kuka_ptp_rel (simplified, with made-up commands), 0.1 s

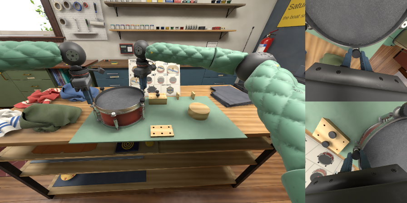R joints 104 21 -89 95 -76 95 -166, 745 71 155, -1 0 -100, -87 49 0, 24. L joints 136 64 -122 126 111 -88 166, 583 322 154, 0 -1 -100, -94 -33 0, 24. Torso joints 483. Base. Head 1 32. Camera 151 5 423, 84 1 -54, 2 -100 0

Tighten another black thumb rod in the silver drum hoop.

R: PTP_REL {A1 0.92, A2 0.01, A3 -1.16, A4 0.09, A5 0.58, A6 -0.96, A7 11.52}
R: GRIP(0.0)
L: PTP_REL {A1 -1.03, A2 0.21, A3 1.20, A4 -0.04, A5 -0.20, A6 -0.56, A7 -11.53}
L: GRIP(0.5)
